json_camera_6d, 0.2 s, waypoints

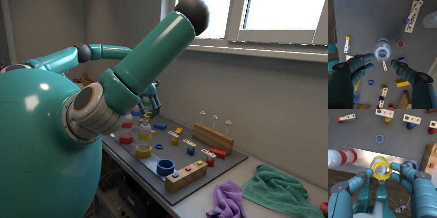R -66 18 850, 6 89 44, 82 21 -53, 33, tips 0 -27 145, 12 23 146, -12 23 146. L -162 -82 1155, -10 95 29, 66 -15 73, 33, tips 0 25 145, 12 -25 146, -12 -25 147. Base. Camera 510, 8 -95 -31
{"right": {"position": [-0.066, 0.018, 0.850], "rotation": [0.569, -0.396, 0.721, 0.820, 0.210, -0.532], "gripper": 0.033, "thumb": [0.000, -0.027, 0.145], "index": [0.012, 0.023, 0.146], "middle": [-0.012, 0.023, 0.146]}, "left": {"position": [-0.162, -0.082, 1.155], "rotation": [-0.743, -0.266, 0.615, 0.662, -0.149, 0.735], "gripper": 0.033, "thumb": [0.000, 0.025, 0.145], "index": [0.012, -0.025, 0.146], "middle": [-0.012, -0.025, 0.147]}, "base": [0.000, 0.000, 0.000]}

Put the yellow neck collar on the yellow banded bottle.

{"right": {"position": [-0.079, 0.025, 0.848], "rotation": [0.569, -0.393, 0.722, 0.820, 0.213, -0.531], "gripper": 0.018, "thumb": [0.000, -0.013, 0.141], "index": [0.012, 0.014, 0.144], "middle": [-0.012, 0.014, 0.144]}, "left": {"position": [-0.162, -0.083, 1.154], "rotation": [-0.743, -0.266, 0.614, 0.662, -0.151, 0.734], "gripper": 0.034, "thumb": [0.000, 0.026, 0.145], "index": [0.012, -0.025, 0.146], "middle": [-0.012, -0.025, 0.147]}, "base": [0.000, 0.000, 0.000]}
